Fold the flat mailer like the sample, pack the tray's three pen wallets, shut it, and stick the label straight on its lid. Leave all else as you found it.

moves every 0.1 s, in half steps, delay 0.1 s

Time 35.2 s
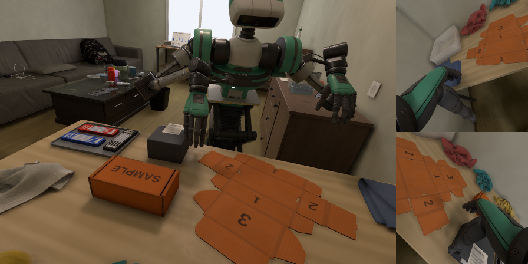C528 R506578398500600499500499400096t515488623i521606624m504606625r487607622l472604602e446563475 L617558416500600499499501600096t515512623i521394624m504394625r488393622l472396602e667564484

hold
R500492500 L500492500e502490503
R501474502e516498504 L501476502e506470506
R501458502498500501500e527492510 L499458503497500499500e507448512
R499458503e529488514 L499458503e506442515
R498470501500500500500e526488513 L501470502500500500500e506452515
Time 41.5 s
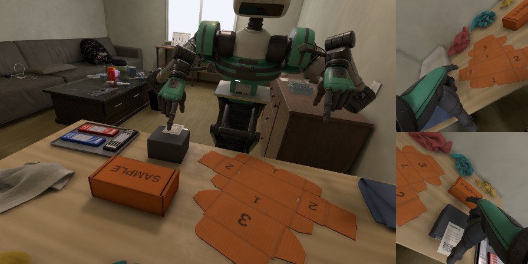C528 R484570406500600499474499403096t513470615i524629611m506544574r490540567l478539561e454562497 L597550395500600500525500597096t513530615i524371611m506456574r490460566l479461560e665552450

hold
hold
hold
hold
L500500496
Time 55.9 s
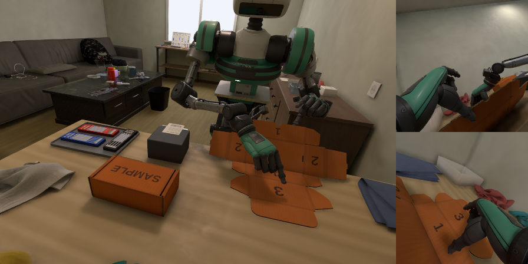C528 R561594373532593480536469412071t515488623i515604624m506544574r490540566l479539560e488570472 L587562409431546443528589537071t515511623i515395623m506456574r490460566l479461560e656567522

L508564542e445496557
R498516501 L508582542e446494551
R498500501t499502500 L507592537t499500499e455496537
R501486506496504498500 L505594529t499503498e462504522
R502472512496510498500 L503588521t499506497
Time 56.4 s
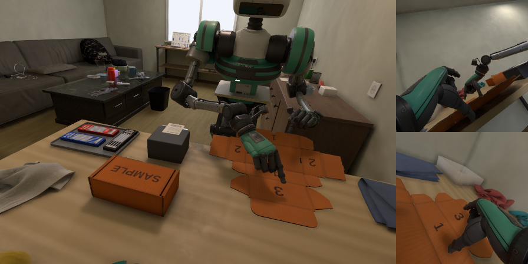C528 R561593373532593480536469412069t515490623i515604624m506544574r490540566l479539560e488570472 L590580419432545443528589537070t514510623i515395623m506456574r490460566l479461560e644567534

R505472529499518498500t500498500 L495570515t500503500
R510488550503524498500 L486548508t501500501
R512510553505526497500 L484528504t501498502
R512524541508528498500 L490512503
R507534524508522498500
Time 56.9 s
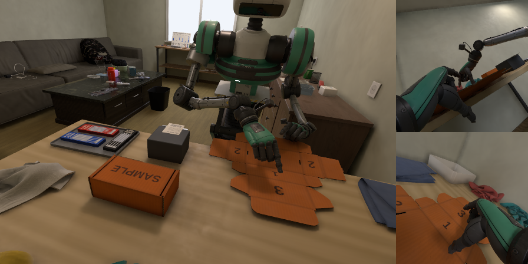C528 R562590381530592476521469407071t515488623i515604624m506544574r490540566l479539560e490576479 L588593422431545443528589537072t515513622i515395623m506456574r490460566l479461560e637570535

R504540511504514500500
R502534503
R502528503
R501528502
Rt502499500
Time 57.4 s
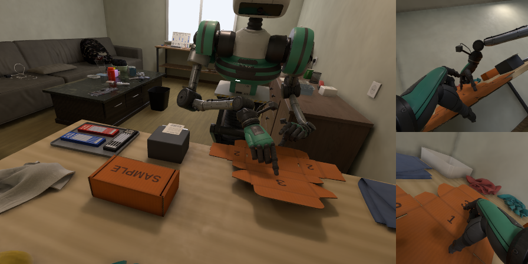C528 R563594385529593477510473404070t514489623i515603624m506544574r490540566l479539560e494579482 L587593422432546443528588537072t515512623i515395623m506456574r490460566l479461560e636569535

hold
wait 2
Rt502498499
hold
Rt502497499
hold
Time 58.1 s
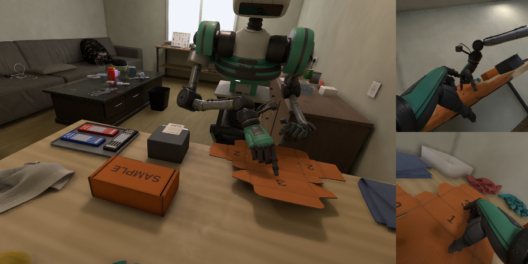C528 R563594384528593478511474404070t514489623i515603624m506544574r490540566l479539560e494579482 L587594422432546443528588537072t515512623i515395623m506456574r490460566l479461560e637569535

L494494494504502500500e524494493
L482482489511506496500e553488484
L477466481519508494500e579482469
Rt503497499 L483454470526506492500
L485448458529506495500t500495502
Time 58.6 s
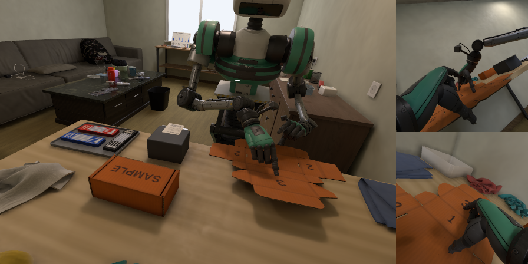C528 R563594385528593478511474404070t514489623i515603624m506544574r490540566l479539560e494579482 L585591421431551449532585542076t515517621i515395623m506456574r490460566l479461560e646567532

L485450449531504494500t499491503
Rt503495498 L484460440529502495500t498488504
L485472433530502497500t497486504
Rt504495498 L485488426531502498500t497487504
Rt506496498 L486504423531500498500t497489503
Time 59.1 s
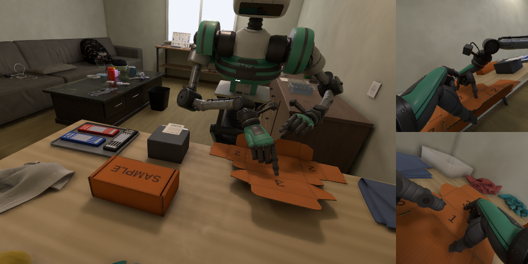C528 R563594385528593478511474404068t514490623i515603624m506544574r490540566l479539560e494579482 L581581410432566468538569562074t516515622i515395623m506456574r490460566l479461560e676553503

Rt504497499 L489518428530498499500
Rt505499499 L494528437531498501500
Rt502500500 L499530450532498503500
Rt504501500 L503526464532498503500
Rt502501500 L512510481529496502500t496496501
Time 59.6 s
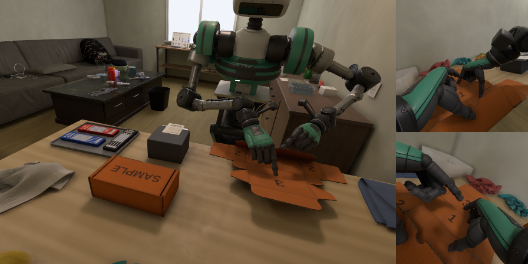C528 R563595384528593478511474404068t516491622i515603624m506544574r490540566l479539560e493579482 L578585396432572488538549578068t517509624i515395623m506456574r490460566l479461560e682537471

L524486498525496504500t495497501
Rt501501500 L527472507523496503500t494498500
Rt499501500 L524476505518498504500t495499500
Rt503500501 L520482495514500504500
Rt504500501 L520488491511500503500t498499500
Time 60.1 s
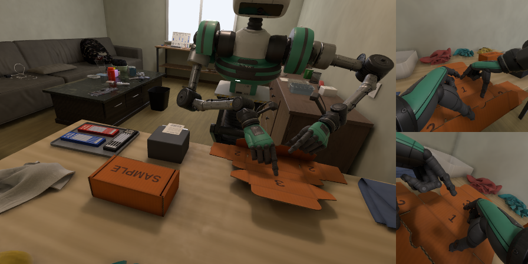C528 R563595385528593478511474404067t515492622i515603624m506544574r490540566l479539560e494579482 L583582395430572502534531589068t513509624i515395623m506456574r490460566l479461560e683524466

Rt502500500e495506512 L520486491511500503500t499500500e503494510
Rt499501500 L525486483508500502500e503500510
Rt504501500 L540492461t501501500
Rt503500500 L545484442503500501500t500501500
Rt504500500 L529490458t502502499
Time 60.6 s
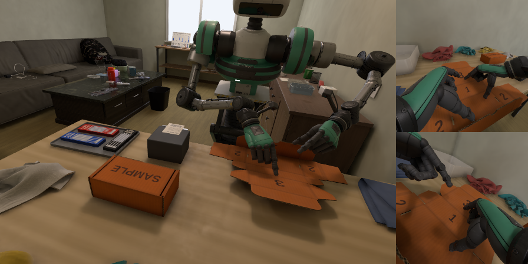C528 R563595385528593478511474404067t514492623i515603624m506544574r490540566l479539560e493578482 L588579393429570507534525591070t513510623i515395623m506456574r490460566l479461560e683521467

L509498483
Rt502501500
Rt499501500
Rt504501501 L502502499
Rt503500501
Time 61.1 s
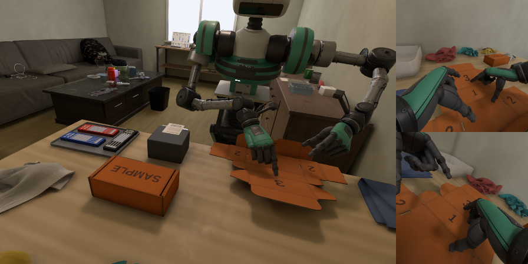C528 R563595385528593478511474404067t515492622i515603624m506544574r490540566l479539560e493578482 L592577386429570508534524591071t515512623i515395623m506456574r490460566l479461560e683518464

hold
Rt499501500
Rt503501500
hold
Rt500501500
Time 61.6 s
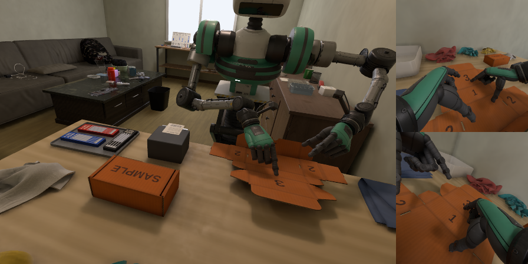C528 R563595385528593478511474404067t514491622i515603624m506544574r490540566l479539560e493578482 L592577386429570508534524591071t515512623i515395623m506456574r490460566l479461560e683518464

Rt504501500 L501500497
L505496493498500501500
Rt500501500 L514488485494498501500
Rt504500501 L525478474489498501500
Rt500501501 L539468467483496503500
Rt504500501 L548460459481496504500e505552536
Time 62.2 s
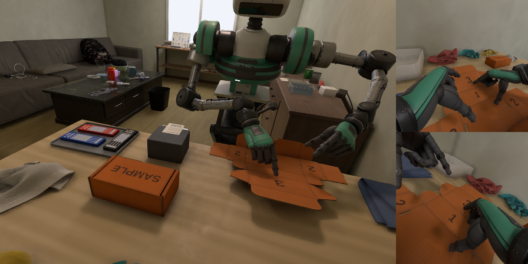C528 R563595385528593478511474404067t515491622i515603624m506544574r490540566l479539560e493578482 L594576384428570505533527591071t515512623i515395623m506456574r490460566l479461560e683521466

L558458456479494503500e500564537
Rt503501500 L560460452479492503500e493574532
Rt500501500 L565470452479492503500e483588526
L561478449483490503500e469600515
Rt503501500 L550490451488490502500e455606502
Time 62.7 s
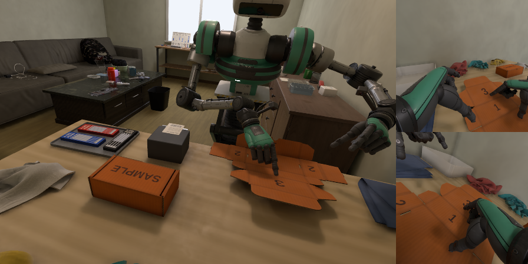C528 R563595385528593478511474404067t515491623i515603624m506544574r490540566l479539560e493578482 L609565372427567488527545585071t515512623i515395623m506456574r490460566l479461560e683537474

L533502449493490504500e442606487
Rt501501500 L515514445498490504500e429600472
L495520443503492505500e418590457
Rt504500500 L475520443507494505500e410576448
L455520445509498504500e406562441
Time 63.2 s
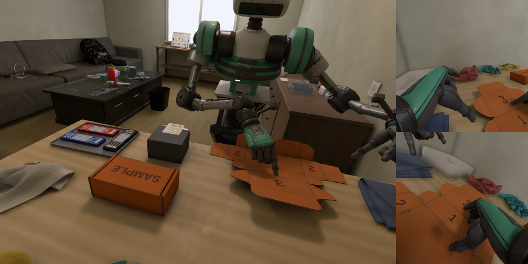C528 R563595385528593478511474404067t514492622i515603624m506544574r490540566l479539560e493578482 L616565359426564478518550585071t515512623i515395623m506456574r490460566l479461560e667563470

Rt500501500 L441514449511500503500e405546439
Rt504500500 L432510454513502502500e411530440
Rt503501501 L432502461513502502500e419518447
Rt502501501 L437498469510502501500e431508456
Rt499501501 L448496477509502500500e446504466
